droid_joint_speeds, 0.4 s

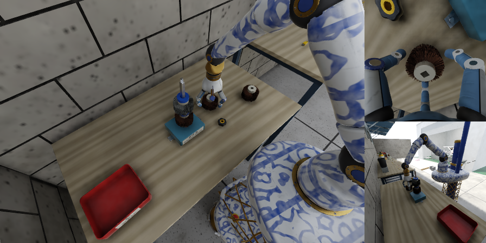R joints -4 47 6 95 -7 38 -16, 552 68 47, 0 0 -100, 88 48 0, 89, tips 0 -53 147, 46 27 147, -46 26 147. Torso joints 504. Base. Camera 114 390 669, 52 -20 -83, -42 -90 -5

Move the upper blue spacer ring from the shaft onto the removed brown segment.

[0.01, -0.12, 0.02, 0.00, 0.01, 0.11, -0.01, 0.37, 0.000, 0.000, 0.000, 0.000, 0.000, 0.000, 0.000, 0.000, 0.000, 0.000, 0.000, 0.000, 0.000]
